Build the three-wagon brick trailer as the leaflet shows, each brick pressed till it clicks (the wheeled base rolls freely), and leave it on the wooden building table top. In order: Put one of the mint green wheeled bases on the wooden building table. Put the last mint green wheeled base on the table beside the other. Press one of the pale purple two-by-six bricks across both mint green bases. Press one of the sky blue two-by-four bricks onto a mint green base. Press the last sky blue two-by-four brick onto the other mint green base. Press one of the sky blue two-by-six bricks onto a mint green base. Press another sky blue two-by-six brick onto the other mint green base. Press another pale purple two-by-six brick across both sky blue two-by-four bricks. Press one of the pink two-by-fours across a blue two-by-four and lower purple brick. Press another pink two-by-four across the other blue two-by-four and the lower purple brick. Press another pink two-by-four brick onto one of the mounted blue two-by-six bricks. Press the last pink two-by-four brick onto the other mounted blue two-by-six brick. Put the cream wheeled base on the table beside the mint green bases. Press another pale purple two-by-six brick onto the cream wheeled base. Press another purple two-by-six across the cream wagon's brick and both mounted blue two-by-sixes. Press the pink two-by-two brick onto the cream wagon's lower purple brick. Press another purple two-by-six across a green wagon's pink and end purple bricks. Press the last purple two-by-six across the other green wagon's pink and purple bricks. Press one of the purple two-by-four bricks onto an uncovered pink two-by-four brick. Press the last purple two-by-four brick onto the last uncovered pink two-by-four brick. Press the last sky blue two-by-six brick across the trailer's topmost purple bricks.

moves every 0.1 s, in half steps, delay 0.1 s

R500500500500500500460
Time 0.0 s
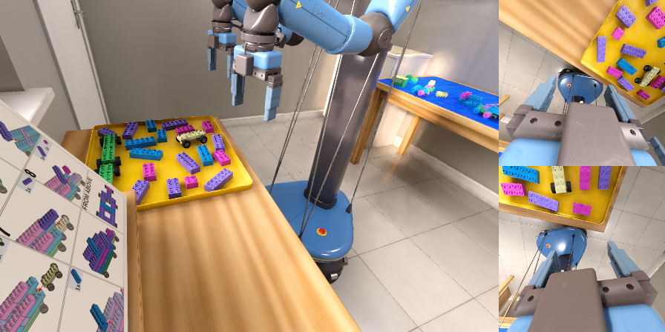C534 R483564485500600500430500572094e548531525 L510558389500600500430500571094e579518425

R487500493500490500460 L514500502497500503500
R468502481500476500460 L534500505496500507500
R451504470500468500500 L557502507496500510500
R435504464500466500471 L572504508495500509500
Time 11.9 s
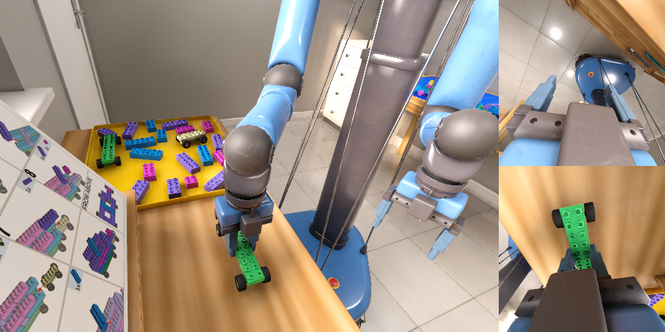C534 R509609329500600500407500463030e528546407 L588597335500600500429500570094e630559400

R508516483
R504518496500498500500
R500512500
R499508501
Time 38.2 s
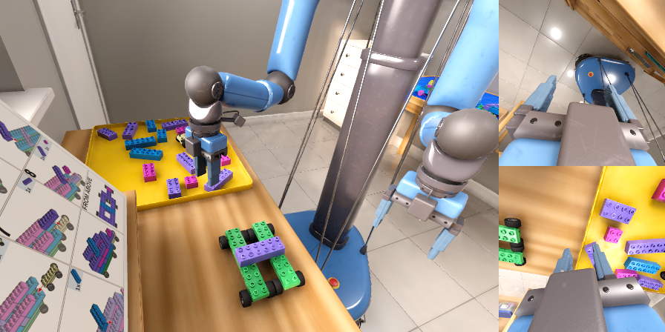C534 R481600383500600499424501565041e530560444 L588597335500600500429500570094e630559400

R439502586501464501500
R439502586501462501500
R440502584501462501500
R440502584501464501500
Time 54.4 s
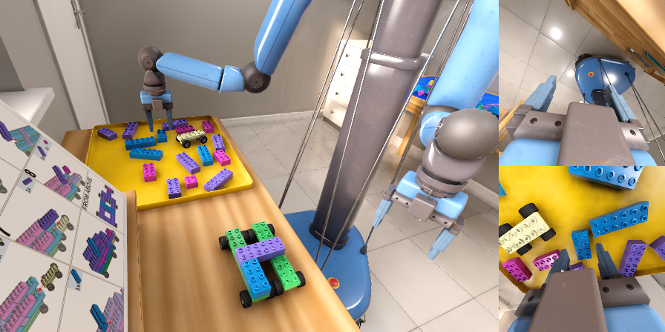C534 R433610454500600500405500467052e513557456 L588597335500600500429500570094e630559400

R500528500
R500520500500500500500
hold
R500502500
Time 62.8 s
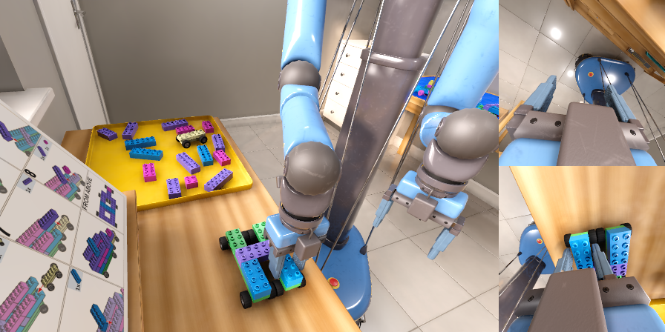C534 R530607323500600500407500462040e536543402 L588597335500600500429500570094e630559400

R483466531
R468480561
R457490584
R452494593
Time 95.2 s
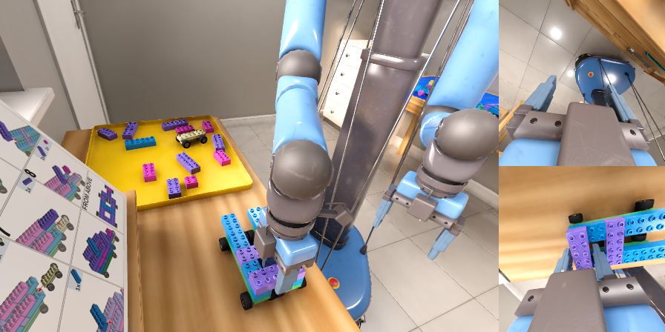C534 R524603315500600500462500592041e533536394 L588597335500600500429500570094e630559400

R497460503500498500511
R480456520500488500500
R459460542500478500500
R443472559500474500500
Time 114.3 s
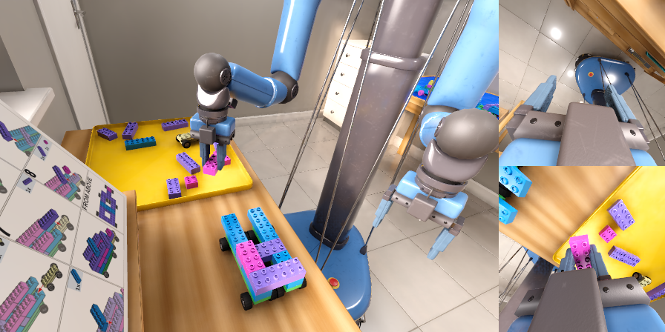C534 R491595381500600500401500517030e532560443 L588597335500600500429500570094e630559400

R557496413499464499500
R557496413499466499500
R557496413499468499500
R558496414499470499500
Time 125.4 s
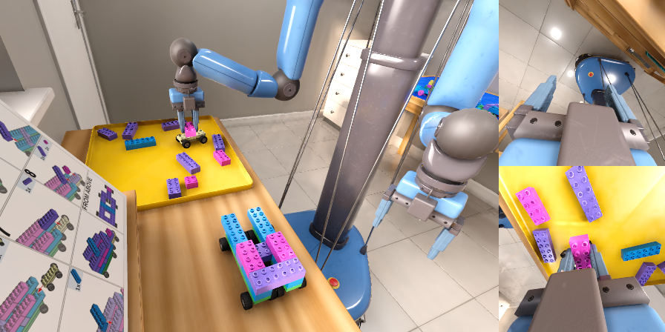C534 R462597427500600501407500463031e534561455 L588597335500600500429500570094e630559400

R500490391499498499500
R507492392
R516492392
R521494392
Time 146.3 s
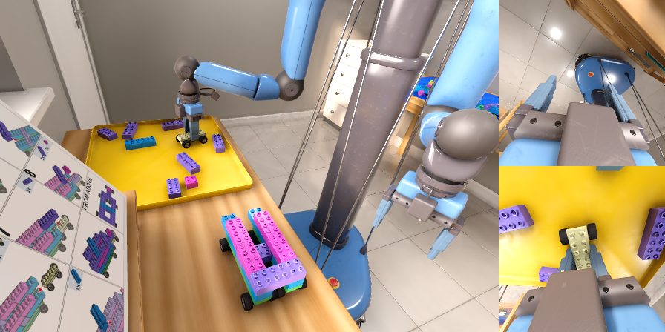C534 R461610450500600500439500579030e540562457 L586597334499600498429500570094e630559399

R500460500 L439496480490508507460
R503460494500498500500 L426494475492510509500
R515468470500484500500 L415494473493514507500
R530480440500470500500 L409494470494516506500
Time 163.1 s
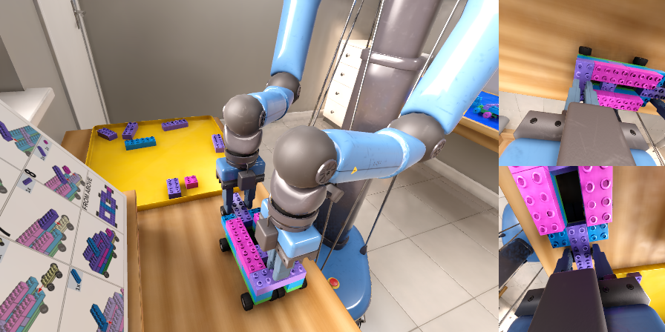C534 R505604361500600499408499461052e533558435 L524599315500600500462500592012e588554360

R468480558501510499500
R458490577500514500500
R452494584500518500500
R449498587501522501500
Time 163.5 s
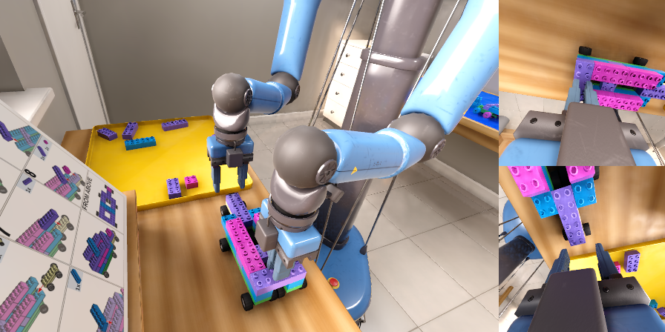C534 R495600379500600499404500473052e534560444 L524599315500600500462500592012e588554360

R449498587501526501500
R450500588501528499500
R450500588501530499500
R449500587501534501500
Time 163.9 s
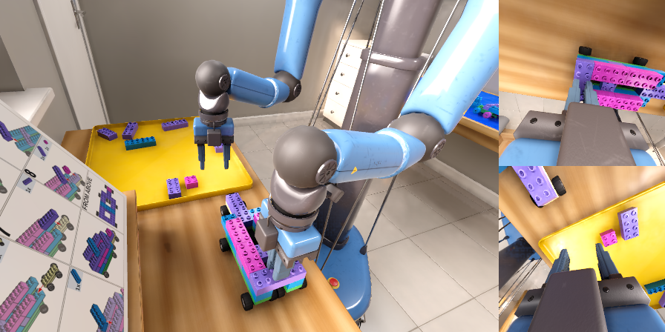C534 R485600396501600499400501492052e537561453 L524599315500600500462500592012e588554360

R449502587501536501500
R447502588501536501500
R449502590501536501500
R449502587503538500500
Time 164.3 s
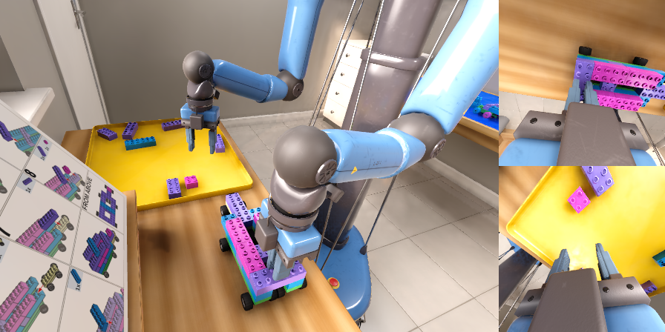C534 R474600416500600499402501519052e540562456 L524599315500600500462500592012e588554360

R449504587503538500500
R447504588501538501500
R447504588501536501500
R447504588503536500500
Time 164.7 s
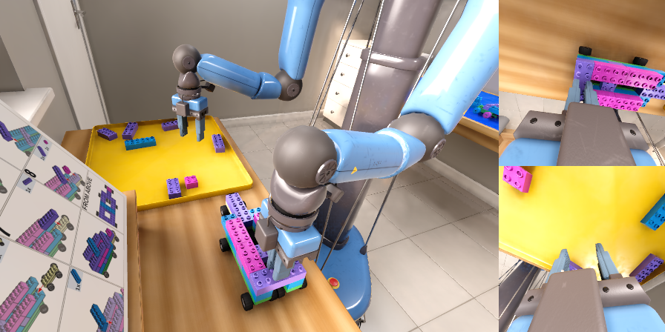C534 R463601436500600499411501546052e537561456 L524599315500600500462500592012e588554360

R449504590503536500500
R447504588503534503500
R447506588501532501500
R449508587503530500500
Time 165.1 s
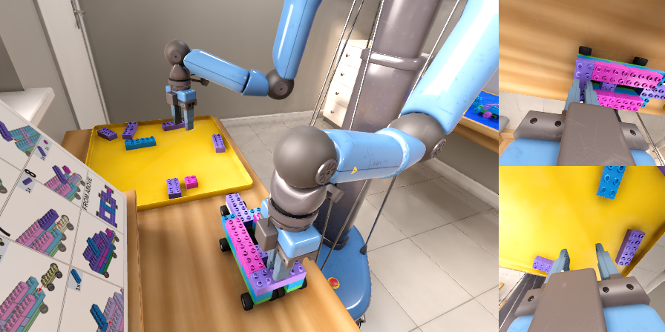C534 R452602456500600499426501568052e529561457 L524599315500600500462500592012e588554360

R450508583503526500500
R457508573501522501500
R463508561501520501500
R471510547503518500500
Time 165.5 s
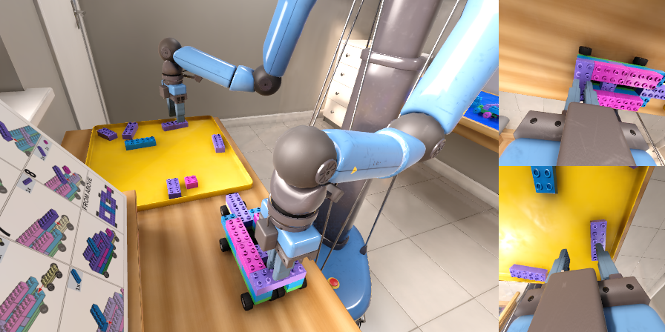C534 R442604472500600499440501580052e520559460 L524599315500600500462500592012e588554360

R479510533503512500500
R489506517501506501500
R496500504
hold
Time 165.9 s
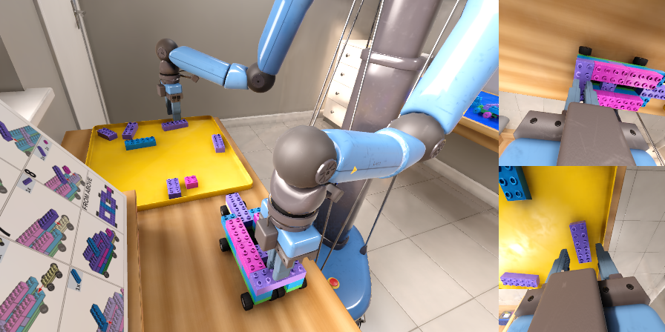C534 R440606477500600500445500583052e517558462 L524599315500600500462500592012e588554360

R499500499500500500500
hold
hold
hold
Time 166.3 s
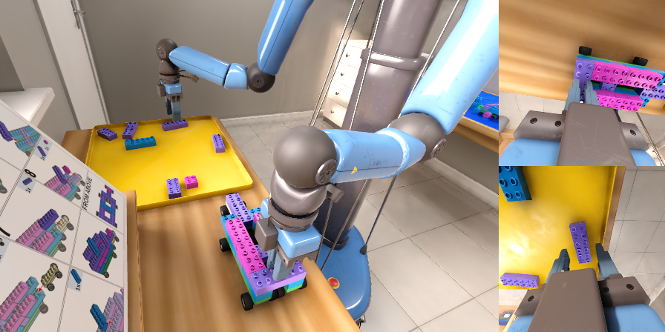C534 R439606477500600500445500583052e517558462 L524599315500600500462500592012e588554360

hold
R501512499
R501528499
R500534497
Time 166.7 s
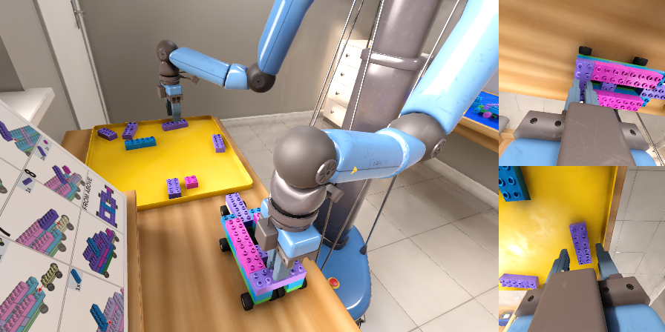C534 R440609477500600500445500583052e517558462 L524599315500600500462500592012e588554360

R499532499
R500526500
R500518500
R500508500
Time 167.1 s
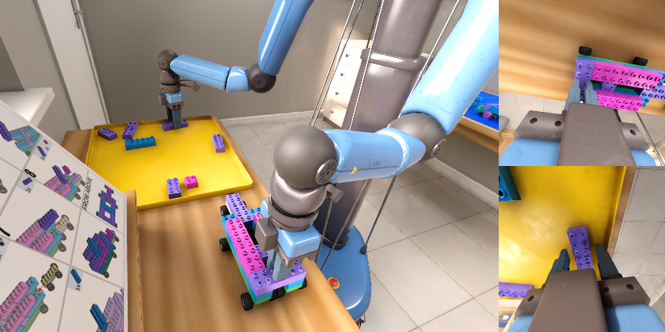C534 R439614477500600500445500583052e518558461 L524599315500600500462500592012e588554360

R501502499
hold
R499500499500500500460
R499500499500500500460
R500500500500500500460
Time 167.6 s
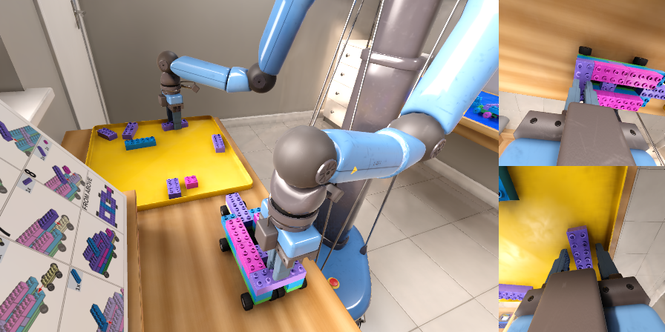C534 R439615477500600500445500583052e518558461 L524599315500600500462500592012e588554360

hold
R501500499500500500460
R500500497500500500467
R499500499
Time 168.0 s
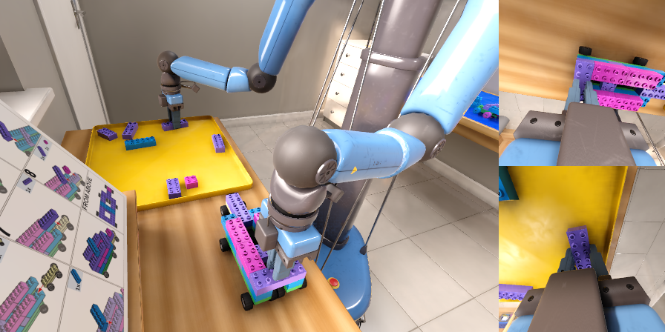C534 R440615477500600500445500583030e518558461 L524599315500600500462500592012e588554360

hold
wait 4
R500478500
R503458494
R518460467
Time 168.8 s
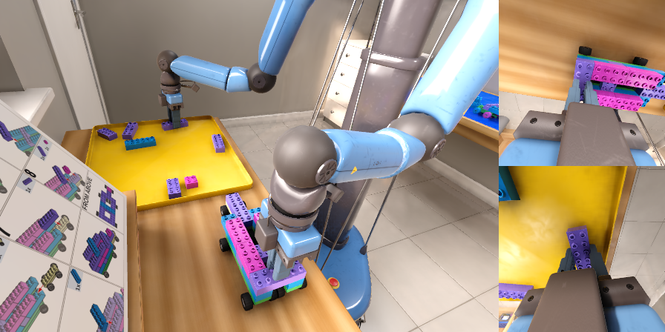C534 R440610476500600500445500583030e518558461 L524599315500600500462500592012e588554360

R535470436500502500500
R544478417
R550482409
R553484406499502499500
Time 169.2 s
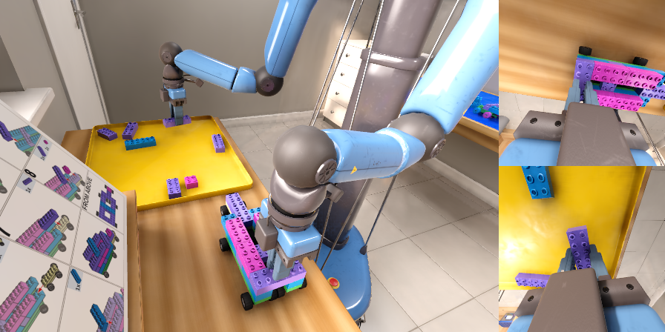C534 R447605462499600500446499584030e528561457 L524599315500600500462500592012e588554360

R551486405499504499500
R551488405499504499500
R551488405499504499500
R551488405499506499500
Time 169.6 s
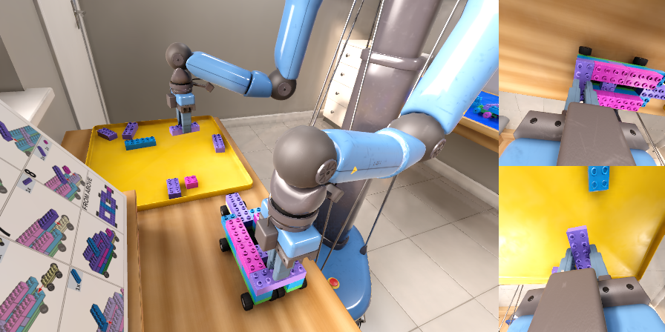C534 R459602441499600500448499585030e536561456 L524599315500600500462500592012e588554360

R553490403499506499500
R553490403499504499500
R551490405499504499500
R551490405499506499500
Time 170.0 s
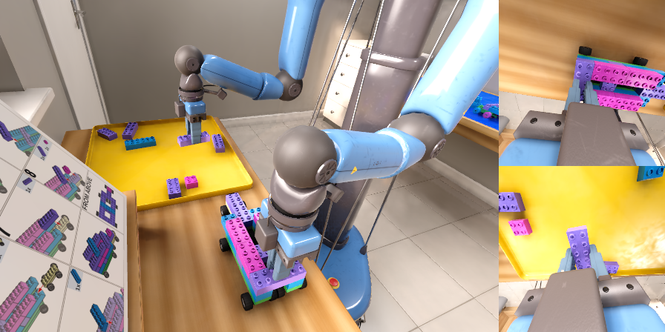C534 R472599418500600501451499587030e539561456 L524599315500600500462500592012e588554360

R551490405499506499500
R553490403499506499500
R553492403499506499500
R551492402499506499500
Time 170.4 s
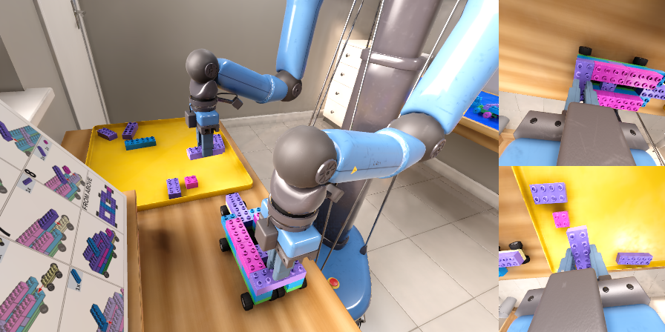C534 R484597397500600501456499590030e536561452 L524599315500600500462500592012e588554360

R550492403
R550494403499504499500
R553494403499506499500
R553494403
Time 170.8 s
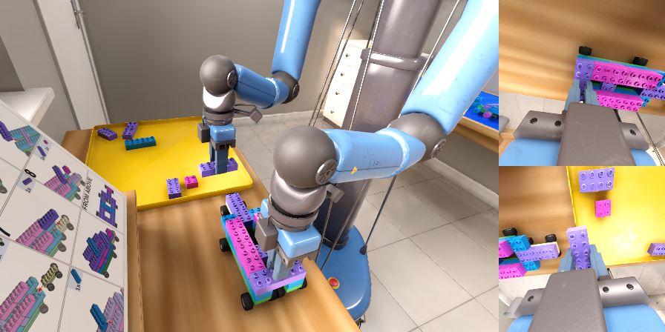C534 R496595376500600501459499591030e533560442 L524599315500600500462500592012e588554360

R551496405499504499500
R544498415
R536500429
R528504446499502499500
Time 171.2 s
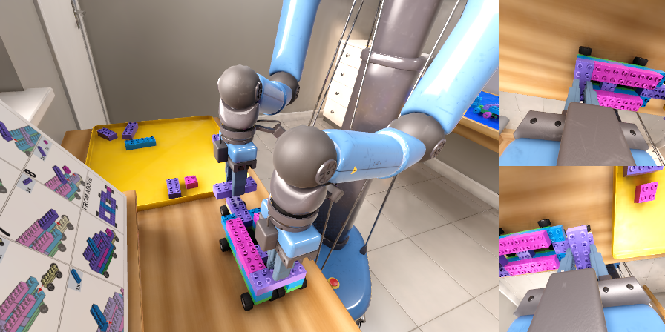C534 R505595359500600501461499592030e531557430 L524599315500600500462500592012e588554360

R521506459
R511504477
R504500493
hold
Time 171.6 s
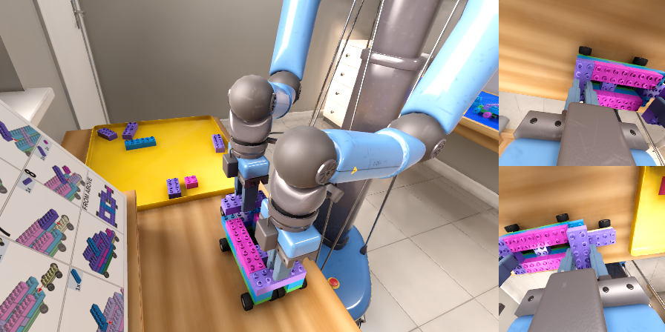C534 R509596352501600500461500592030e531556426 L524599315500600500462500592012e588554360

R499500499
hold
hold
hold
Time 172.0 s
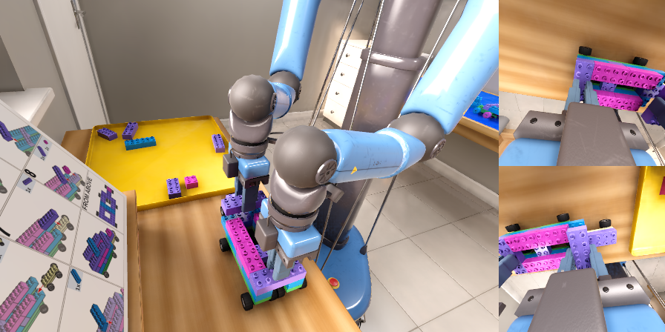C534 R508596352501600500461500592030e531556426 L524599315500600500462500592012e588554360

hold
hold
R499514499
R500528497
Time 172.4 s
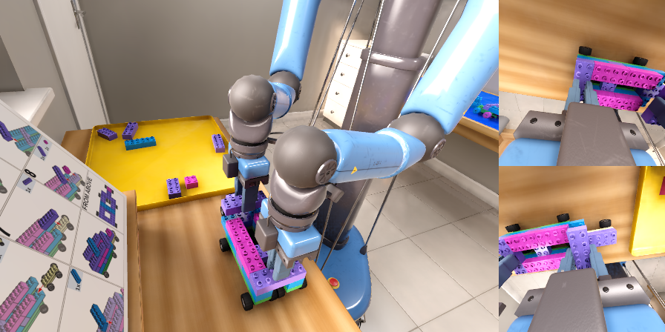C534 R508597352501600500461500592030e531556426 L524599315500600500462500592012e588554360

R501528499500500503500
R503518497
R501514499
R499512499
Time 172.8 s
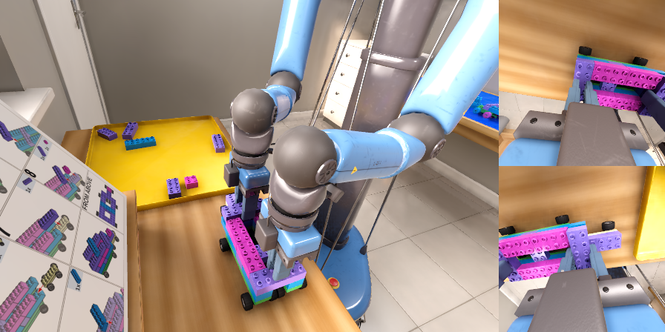C534 R509602352499600500461500592030e532556427 L524599315500600500462500592012e588554360

R499508499
R499504499
R499506499 L503510500
R499508499 L504512501501500499500
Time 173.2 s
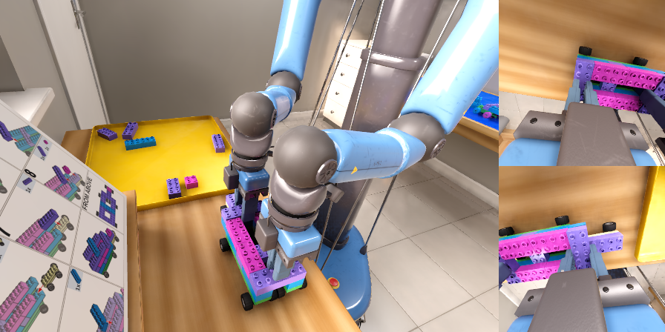C534 R509602352499600500461500592030e532556427 L524599315500600500462500592012e588554360

R500514503501500499500 L503514503
R500524506
R502534507
R502542510504500499500
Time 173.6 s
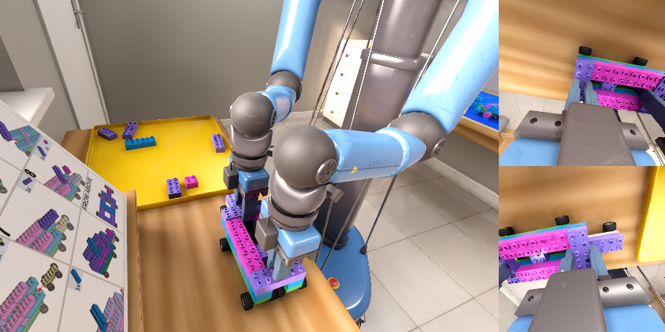C534 R509603352499600499461500592030e532556427 L524599315500600500462500592012e588554360

R503540508
R503538508
hold
R503536508
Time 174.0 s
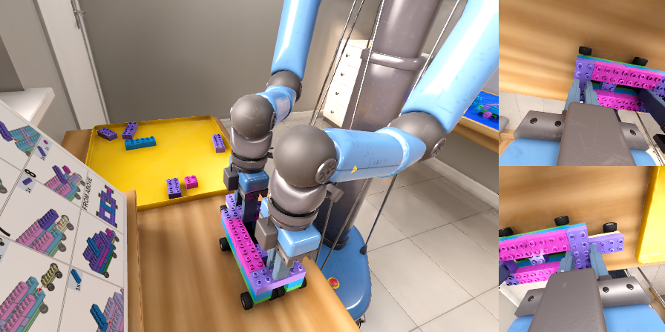C534 R509603352499600500461500592030e532556427 L524599315500600500462500592012e588554360

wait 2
R501518501503500497500 L503508497
R500504497501500499510 L503504497
R500500497 L501500499500500500500
R500496500 L503496500
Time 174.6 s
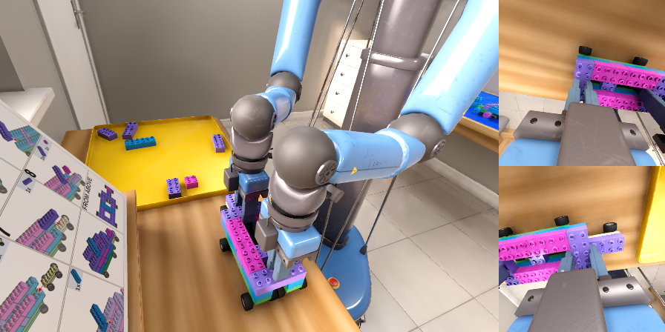C534 R509603351499600500461500592030e532556427 L524599315500600500462500592012e588554360

R499480501 L501492501
R496462504500500500516 L506490503
R476466524 L531484511496496504500
R455482549 L562480519493494510500
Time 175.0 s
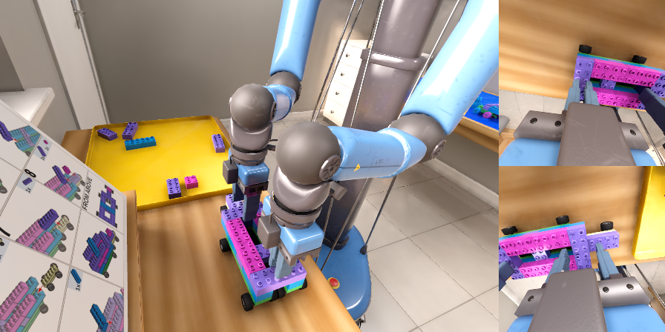C534 R506597354499600500461500592052e531556428 L527596316499600499461501592012e591555362

R441496566 L584484526492490511500
R433504572500502500500 L595490531492486511500
R430508574 L599494533494484509500
R430512574 L601496531496482504500
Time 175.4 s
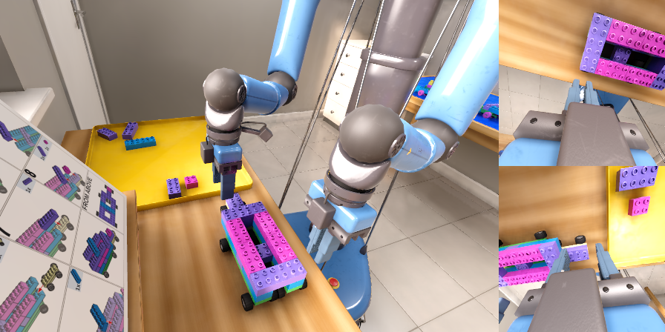C534 R492598369500600499462500593052e530559437 L547593322490599493452502588012e610561375

R430518572501502501500 L601500531499478501500
R433520569 L601502531500478500500
R443520562500502500500 L601504531503480497500
R454520550 L599506533504480496500
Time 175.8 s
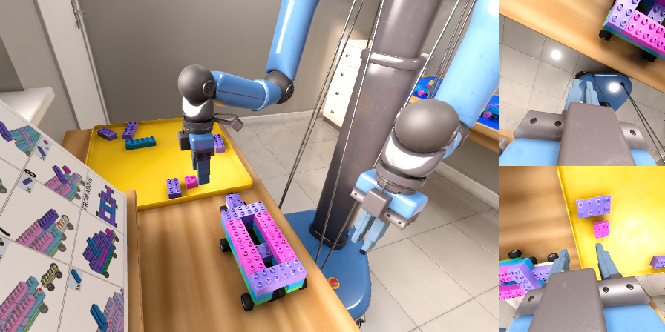C534 R476602386501600499463501593052e529560443 L572594330492599491437501578012e626561390

R464520537501502501500 L588508530507482493500
R475520526 L574512525508484491500
R487514513 L557514519510488490500
R494504503 L543514516513492490500
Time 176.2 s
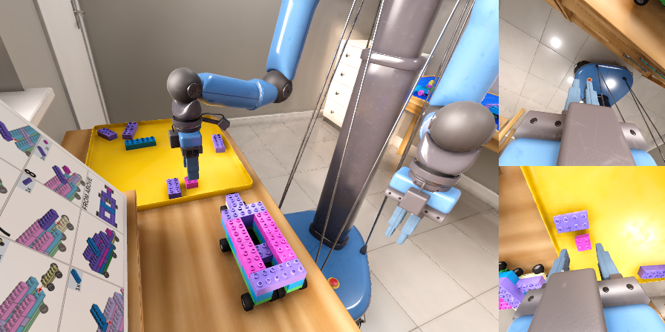C534 R472605391500600500464500593052e529560445 L586596335497600496430500571012e631559401

L523510508
L507504501503500497500
hold
hold
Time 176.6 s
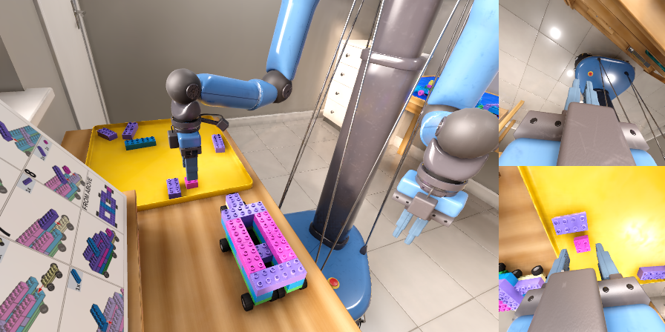C534 R471605390500600500464500593052e528560445 L589597336500600500429500570012e630559401

hold
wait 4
R501514501500496500500
R500530503500494500500
R500534503500496500500
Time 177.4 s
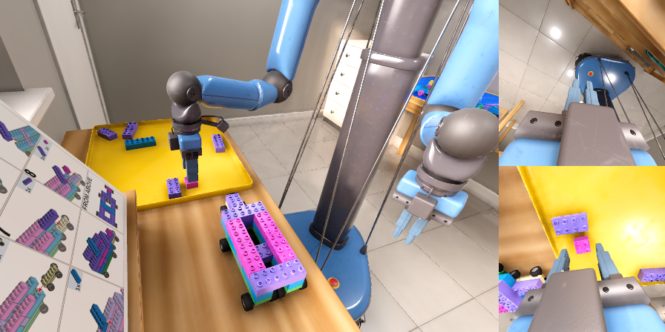C534 R471609391500600500462500592052e529560445 L589597336500600500429500570012e630559401

R500532500500498500500
R500526500
R500518500
R500508500
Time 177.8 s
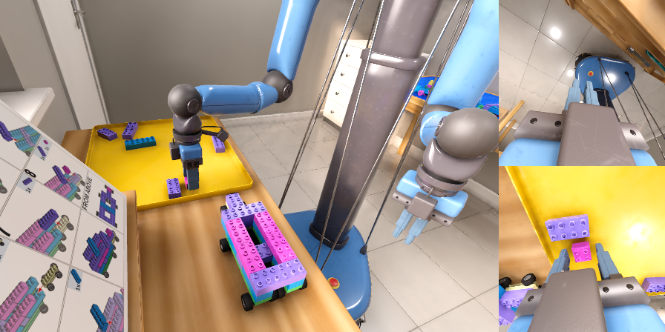C534 R471615391500600500461500592052e529560446 L589597336500600500429500570012e630559401

hold
R500500500500500500460
R500500500500500500460
R500500500500500500460
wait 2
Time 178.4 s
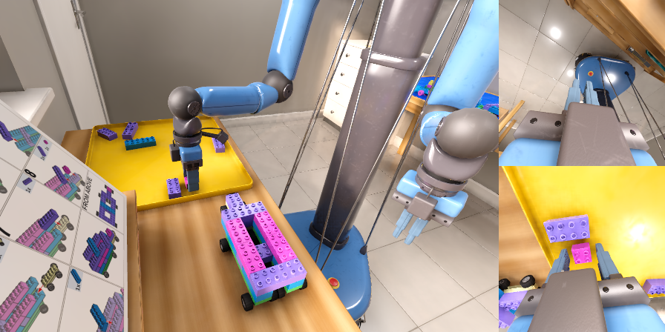C534 R471615391500600500461500592038e529560446 L589597336500600500429500570012e630559401

R500500500500500500462
hold
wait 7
R500482500
R500466500
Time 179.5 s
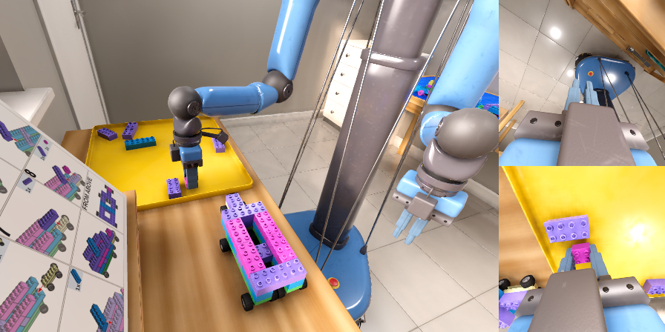C534 R471615391500600500461500592030e529560446 L589597336500600500429500570012e630559401

R500460500
R506460497
R524460481
R545462466
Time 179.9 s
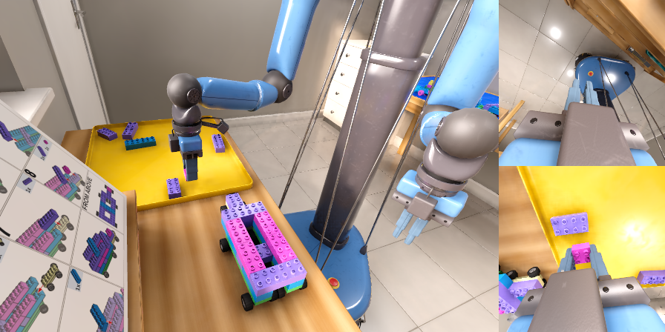C534 R474605389500600500461500592030e529560445 L589597336500600500429500570012e630559401

R560466453 L501500499
R570470445
R573474443
R571478444
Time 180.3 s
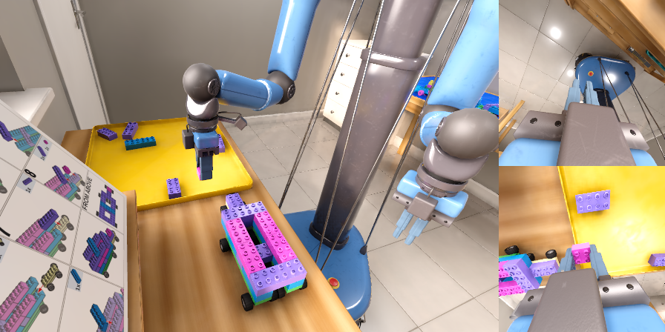C534 R486598379499600500461499592030e531560442 L589597336500600500429500570012e630559401

R563484453
R552490461
R541498467
R529502476
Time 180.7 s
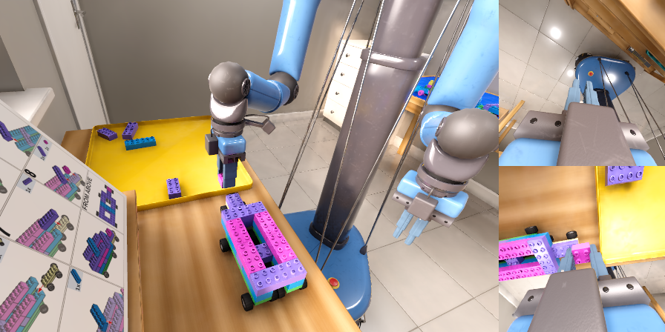C534 R499595369500600500461499592030e532559438 L589597336500600500429500570012e630559401

R517502488
hold
R500500500
hold
